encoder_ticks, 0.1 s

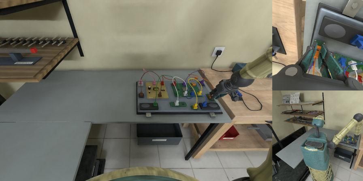R joints 159 34 -34 120 -40 -1 4, 568 -644 936, 41 -13 -90, 21 98 -4, 15. Torso joints 634. Base. Head -12 42. Camera 131 -19 1489, 72 -16 -67, -22 -98 0
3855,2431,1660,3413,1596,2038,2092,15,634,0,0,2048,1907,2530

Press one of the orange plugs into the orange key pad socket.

3846,2432,1660,3412,1597,2046,2092,0,634,0,0,2048,1907,2530
